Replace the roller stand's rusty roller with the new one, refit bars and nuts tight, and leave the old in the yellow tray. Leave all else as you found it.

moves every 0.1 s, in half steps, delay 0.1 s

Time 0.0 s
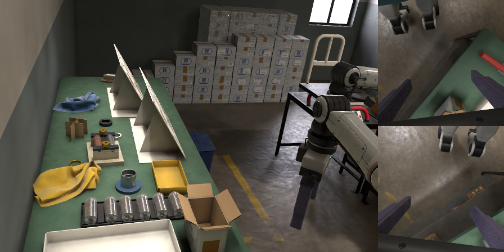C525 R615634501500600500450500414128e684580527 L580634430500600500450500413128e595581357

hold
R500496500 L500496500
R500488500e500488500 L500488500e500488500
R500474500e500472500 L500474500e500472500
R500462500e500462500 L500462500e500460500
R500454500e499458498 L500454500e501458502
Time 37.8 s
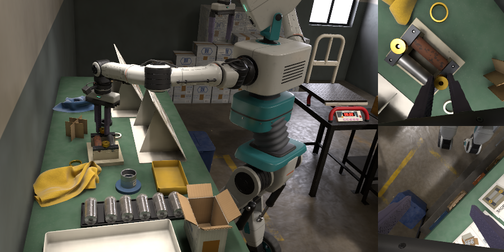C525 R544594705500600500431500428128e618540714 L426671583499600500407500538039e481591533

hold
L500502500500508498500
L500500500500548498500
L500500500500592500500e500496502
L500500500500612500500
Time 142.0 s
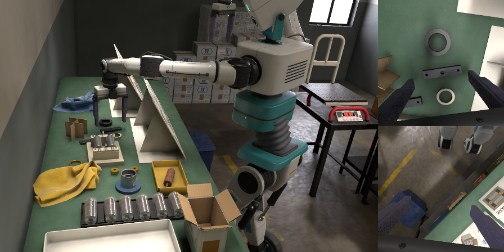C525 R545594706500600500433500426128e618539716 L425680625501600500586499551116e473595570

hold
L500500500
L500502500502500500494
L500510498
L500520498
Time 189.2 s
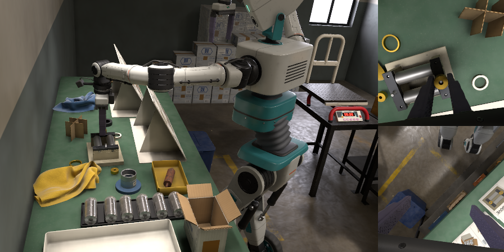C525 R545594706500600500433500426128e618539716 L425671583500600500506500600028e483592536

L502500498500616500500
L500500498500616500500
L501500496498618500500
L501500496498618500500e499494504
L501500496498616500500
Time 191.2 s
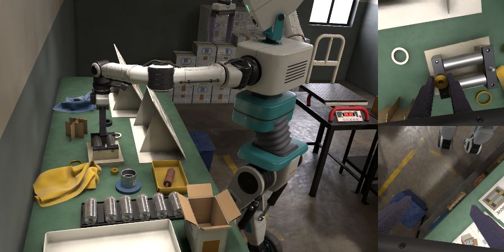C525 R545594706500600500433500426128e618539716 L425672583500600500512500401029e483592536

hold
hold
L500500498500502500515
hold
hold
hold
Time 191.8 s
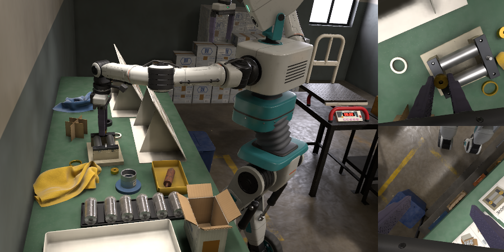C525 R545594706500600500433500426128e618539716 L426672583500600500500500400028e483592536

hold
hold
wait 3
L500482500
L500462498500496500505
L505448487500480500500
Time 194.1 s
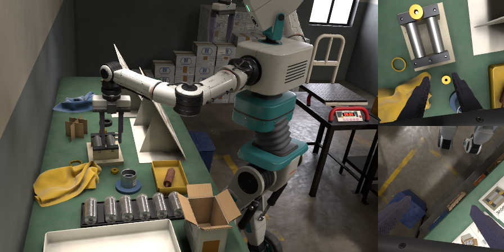C525 R545594706500600500433500426128e618539716 L442663547500600500596500528049e507600511

L516552465500448500500
L509574479500470500500
L504568491498486500500
L500546498
L500522500
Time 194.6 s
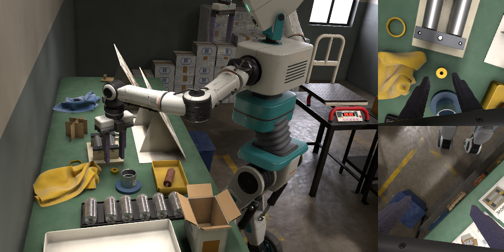C525 R545594706500600500433500426128e618539716 L445677539500600500576500565049e513602507

L500506500
hold
hold
L500512500500500500495
L500524500
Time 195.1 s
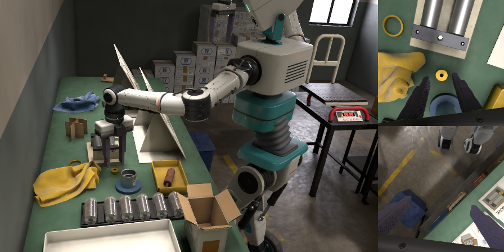C525 R545594706500600500433500426128e618539716 L445680539500600500576500565049e512602507

L500534500e495504503
L500538502e493506505
L498532502
L500524500502500500500
L500512498
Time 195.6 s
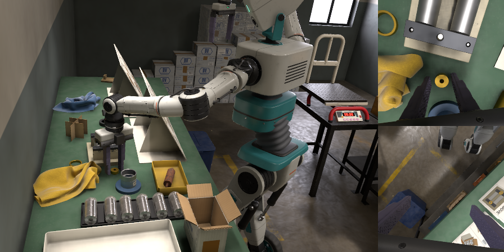C525 R545594706500600500433500426128e618539716 L445689539500600500576500565044e511602508

L500504498
hold
L500500500500500500460
L500500500500500500460
L500500500500500500460
L500500500500500500465
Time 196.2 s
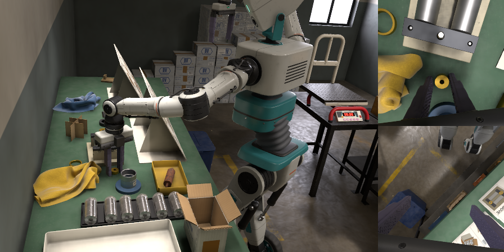C525 R545594706500600500433500426128e618539716 L445690539500600500576500565028e511602508

hold
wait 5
L500482500
L500462500
L500438502500498500500
L499422504500492500500
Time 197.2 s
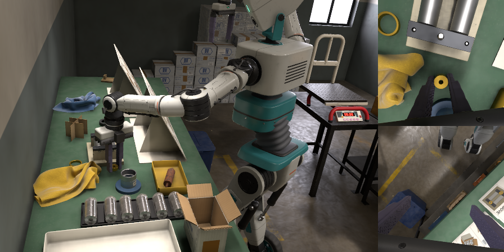C525 R545594706500600500433500426128e618539716 L445684539500600501576500565028e512602508

L494426509498468500500e495502503
L491442514498442500500e486504509
L487462520500430500500
L487478520500428500500
L487488520500428500500
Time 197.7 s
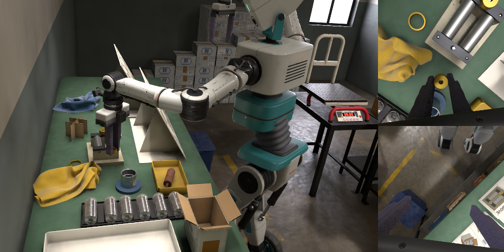C525 R545594706500600500433500426128e618539716 L443668543500600500535500594028e510602509

L487490522500428500500
L487494522500428500500
L487496520500428500500
L487496520502428500500e485500511
L487496520502426502500
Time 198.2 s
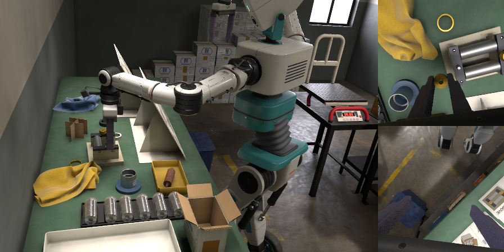C525 R545594706500600500433500426128e618539716 L439666548500600500475500597028e506599512

L487496520500426502500
L487496520500428500500
L487496520500428500500
L487498520500428500500
L487498520500432500500
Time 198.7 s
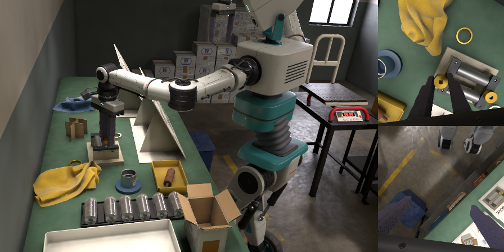C525 R545594706500600500433500426128e618539716 L436665553499600500419500559028e501598515

L490498516500438500500
L493498513500452500500
L494498509500468500500
L497498505500484500500
hold
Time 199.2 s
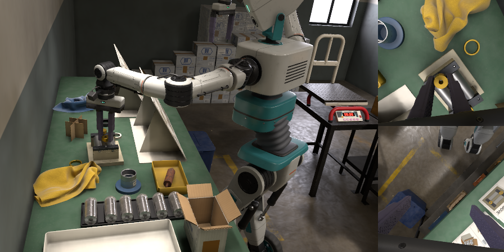C525 R545594706500600500433500426128e618539716 L434665557500600500402500518028e498596518

hold
hold
L500508500
L500518500
L500520500
L500518500
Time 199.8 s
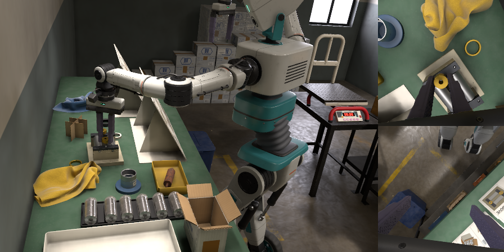C525 R545594706500600500433500426128e618539716 L434668557500600500401500517028e498596518

L500516500
L500514500
hold
hold
hold
L500504498500548500500
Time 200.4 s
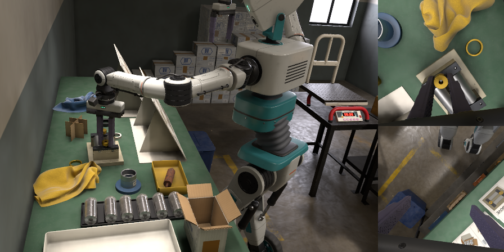C525 R545594706500600500433500426128e618539716 L434670557500600500401500517028e497596518

L500504498500598500500
L500504498500616500500
L500504498500618500500
L500504500500618500500
L500504500500618500500
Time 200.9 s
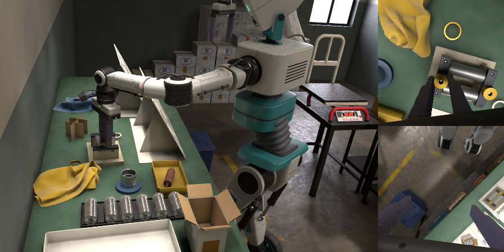C525 R545594706500600500433500426128e618539716 L434670557499600500443500582028e498596518

L500506500500620500500
L500506500500620500500
L500504500500620500500
L500504500498620500500
L500504500498618500500
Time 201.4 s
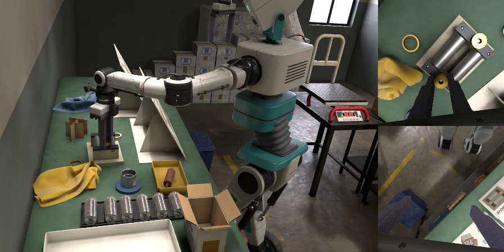C525 R545594706500600500433500426128e618539716 L434670557500600500557500582028e498596518

L500504500500618500500
L500504500500620500500
L500504500498620500500
L500504500500620500500
L500504500500620500500e498502502
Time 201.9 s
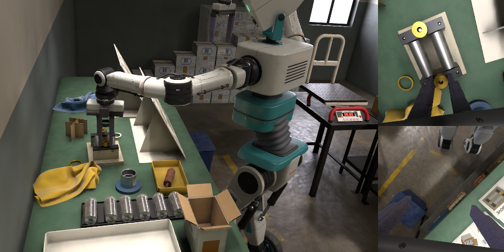C525 R545594706500600500433500426128e618539716 L434670557500600500599500486028e498596518

L500504500500618500500
L500504500500618500500
L500504500498620500500
L500506500498612500511
L500506500500570500500
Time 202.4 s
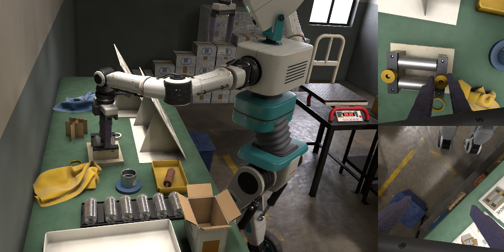C525 R545594706500600500433500426128e618540716 L434670557500600500542500409028e497596518

L500506500500526500500
hold
L500500500498492500500
L502498500500450500500
L500498500500406500500
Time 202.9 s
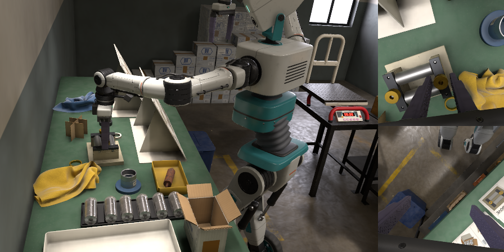C525 R545594706500600500433500426128e618540716 L434671557500600500514500401039e497596518

L500500500500386500500
L500500500500384500500e500500500
L500500500500384500500
L500498500500382500500e500500500
L500500500500382500500e500500500
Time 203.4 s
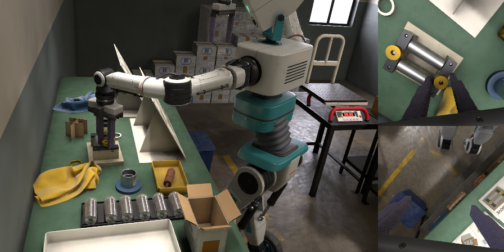C525 R545594706500600500433500426128e618540716 L434671557500600500595500468039e497596518

L500500500500382500500e500500498
L500500500500382500500e500500498
L500500500500382500500
L500500500500382502500e500500498
L500500500500382502500
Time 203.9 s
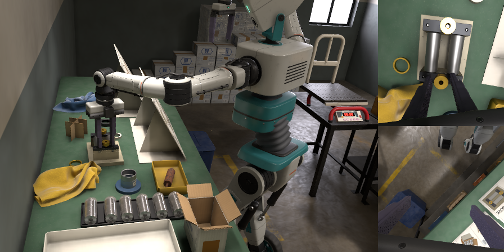C525 R545594706500600500433500426128e618540716 L434671557500600500570500571039e497596518

L500498500500382500500e500500500
L500500500500382500500e500500500
L500500500500384500500e500500500
L500500500500384500500e500500500
L500500500500382500500e500500500
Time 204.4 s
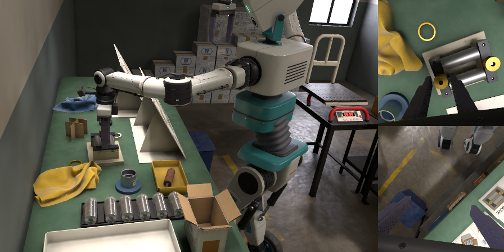C525 R545594706500600500433500426128e618540716 L434671557500600500479500598039e497596518

L500500500500382500500e500500500
L500500500500382500500e500500500
L500498500500390500461
L500498500500432500500e498500502
L500500498500476500500
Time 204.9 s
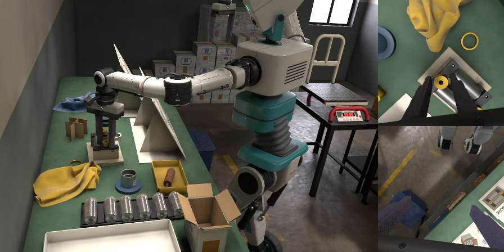C525 R545594706500600500433500426128e618540716 L434671557500600500404500527039e497596518

hold
hold
hold
hold
hold
L500500500500548500500
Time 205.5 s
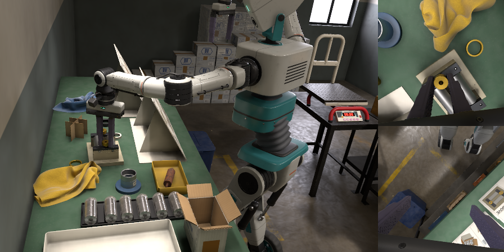C525 R545594706500600500433500426128e618540716 L434671557500600500401500517028e498596518

L500500500500598500500
L500502500500616500500
L500502500500618500500
L500502500500618500500
L500502500500618500500
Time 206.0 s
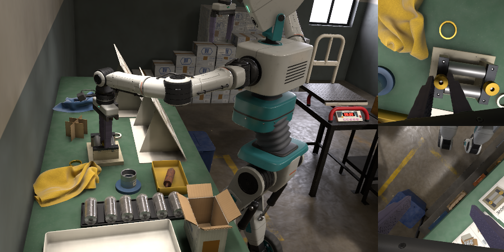C525 R545594706500600500433500426128e618540716 L434671557500600500462500593028e497596518

L500502500500618500500
L500502500500618500500
L500502498500618500500
L500500498500618500500
L500500498500618500500
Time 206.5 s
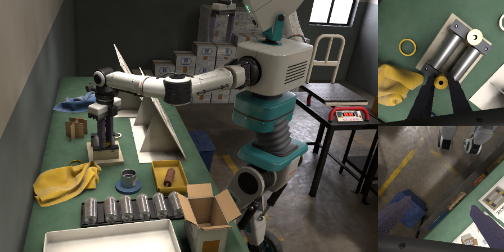C525 R545594706500600500433500426128e618540716 L434671557500600500566500575028e497595518

L500500498500618500500
L500500498500618500500
L500500498500618500500
L500500498500616500500
L500500498500616500500
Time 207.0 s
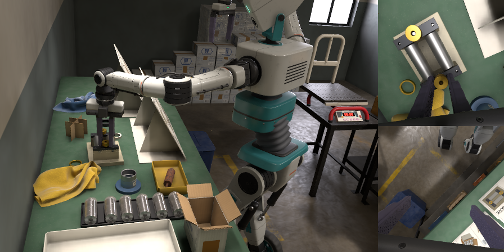C525 R545594706500600500433500426128e618540716 L434671557500600500599500485028e497595518

L498502498500618500500
L498502498500618500500
L498502498500618500500
L498502498500610500511
L498500498500568500500
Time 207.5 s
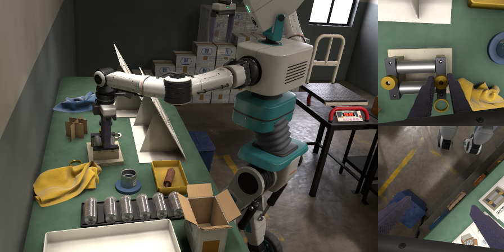C525 R545594706500600500433500426128e618540716 L434671557500600500523500403028e497595518

L498500498500524500500
hold
hold
L500500502
L500500502500492500500
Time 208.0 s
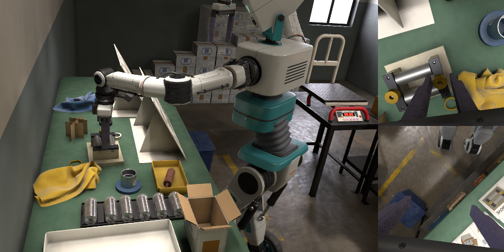C525 R545594706500600500433500426128e618540716 L434671557500600500512500401039e497595518

L500500502500452500500
L500500500500406500500
L500500500500386500500
L500500500500382500500
L500500500500382500500
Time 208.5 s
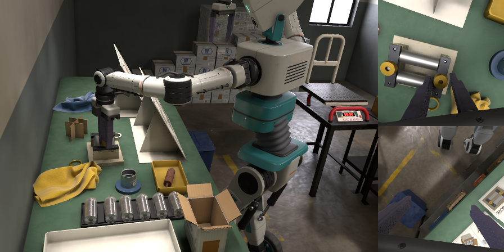C525 R545594706500600500433500426128e618540716 L434671557500600500580500440039e497595518

L500500502500382500500
L500500502500382500500
L500500500500384500500
L500500500500384502500e502502498
L500500500500382502500
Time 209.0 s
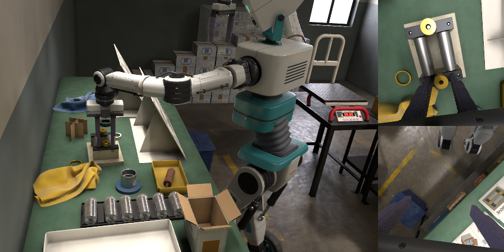C525 R545594706500600500433500426128e618540716 L434671557500600500590500544039e497595518

L500500500500382500500
L500500498500382500500
L500500500500382500500
L500500500500382502500
L500500500500382500500
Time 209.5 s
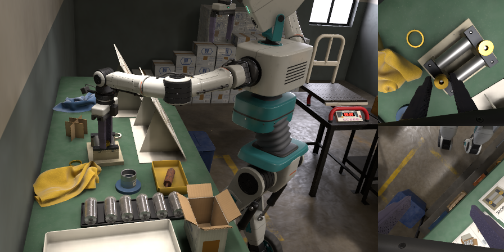C525 R545594706500600500433500426128e618540716 L434671557500600500501500600039e497595518

L500500500500382500500
L500500500500382500500
L500500500500384500500
L500500500500384500500
L500500500500390500461
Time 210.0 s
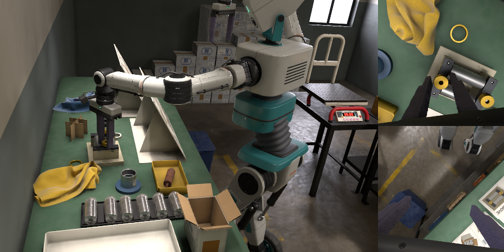C525 R545594706500600500433500426128e618540716 L434671557500600500411500546039e497595518

L500500500500430500500
hold
hold
hold
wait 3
L500500500500548500500
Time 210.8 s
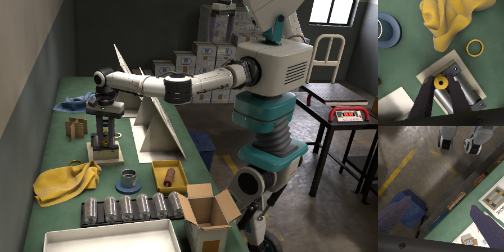C525 R545594706500600500433500426128e618540716 L434671557500600500401500517028e497595518

L500500500500598500500
L500500500500616500500
L500500500500618500500
L500500500500618500500
L500500500500618500500
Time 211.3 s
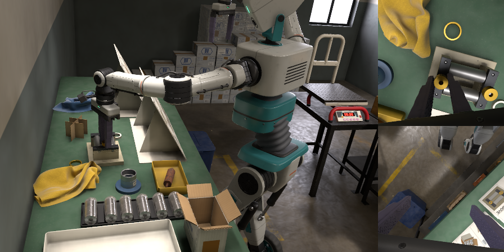C525 R545594706500600500433500426128e618540716 L434671557500600500453500588028e497595518

L500500500500618500500
L502500500500618500500
L502500500502618500500
L500500498500618500500
L500500498500618500500
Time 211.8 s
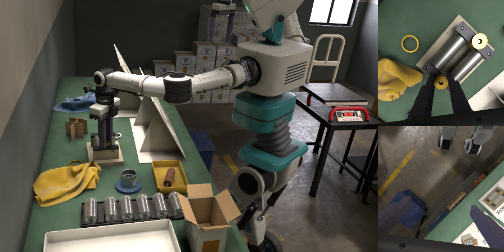C525 R545594706500600500433500426128e618540716 L434671557500600500558500582028e497595518

L500500498500616498500
L500500498500616500500
L500500498500618500500
L500500498500618500500
L500500498500618500500
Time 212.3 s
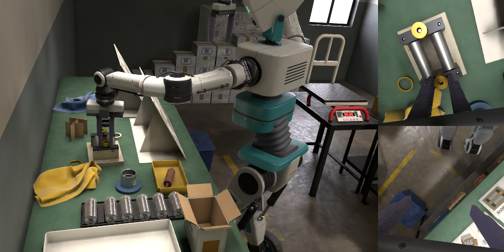C525 R545594706500600500433500426128e618540716 L434671557500600500599500485028e497594518

L498500498500618500500
L498500498500618500500
L498500498500618500500
L498500498500610500511
L498500498500568500500
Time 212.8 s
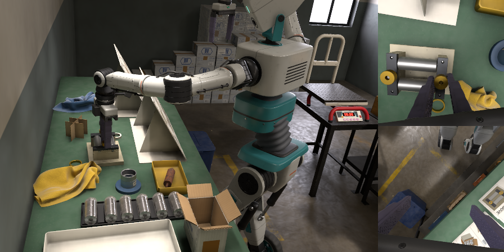C525 R545594706500600500433500426128e618540716 L434671557501600500532500405028e497594518

L498500500500524500500
hold
hold
hold
L500500500500492500500
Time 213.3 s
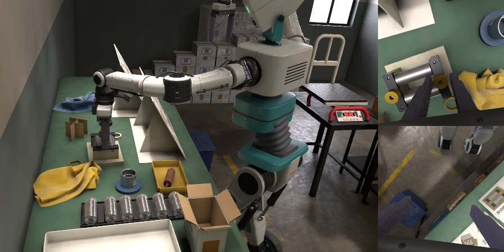C525 R545594706500600500433500426128e618540716 L434671557501600500512500401039e497595518

L500500500500450500500
L500500500500406500500
L500500500500386500500
L500500500500384500500
L500500500500382500500
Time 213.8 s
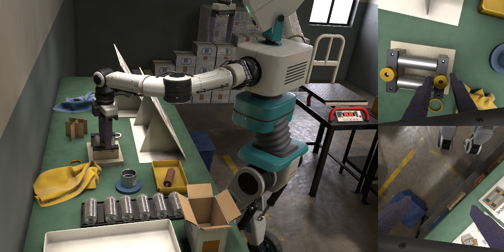C525 R545594706500600500433500426128e618540716 L434671557501600500573500431039e497594518

L500500500498382500500
L500500500498382500500
L500500500500382500500
L500500500500382502500
L500500500500384502500
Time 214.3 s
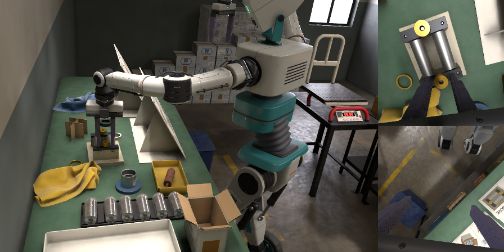C525 R545594706500600500433500426128e618540716 L434671557501600500594499534039e497594518

L500500500500384500500
L500500500500382500500
L500500500500382500500e500506498
L500500500500382500500
L500500500500382500500
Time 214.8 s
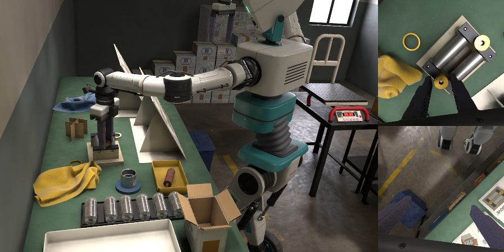C525 R545594706500600500433500426128e618541716 L434671557500600500512500599039e497595518

L500500500500382500500
L500500500500382500500
L500500500500382500500
L500500500500384500500
L500500500500392500461
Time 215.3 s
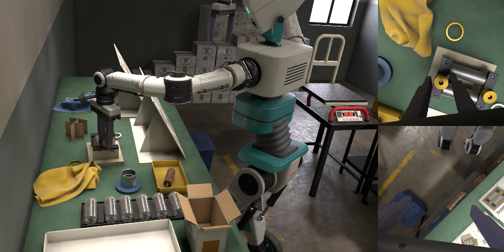C525 R545594706500600500433500426128e618541716 L434671557500600500423500564039e497594518

L500500500500432500500
L500500500500474500500
hold
hold
hold
